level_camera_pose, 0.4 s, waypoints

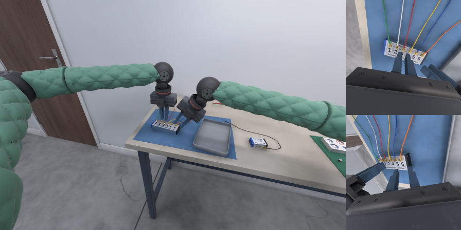R 30 371 523, -48 86 20, 79 52 -33, 25. L -41 368 569, 0 100 0, 96 0 -29, 9. Camera 432, 0 53 85, 100 0 0
R508593381452586520579552467025 L490592392500600500596500471009

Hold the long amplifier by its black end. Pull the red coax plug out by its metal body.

R507596381 L490595392500600501596500471010
